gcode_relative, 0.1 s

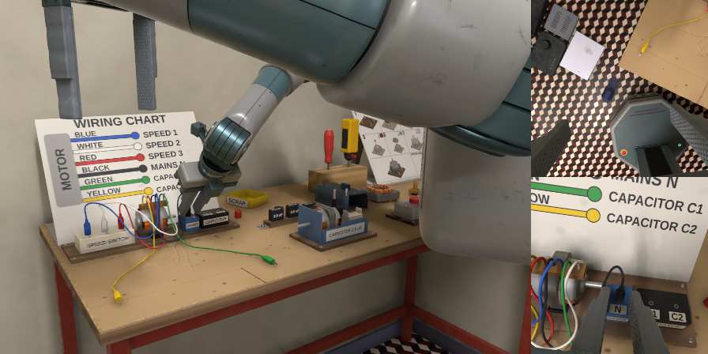R 656 -269 862, 60 -39 -70, -56 -83 -1, 25. L 500 147 1133, 0 0 -100, 0 -100 0, 128. Base. Camera 100 611 1174, 37 -90 -22, -92 -38 0

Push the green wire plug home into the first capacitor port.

T1 G91 G1 X-3.3 Y2.4 Z4.1
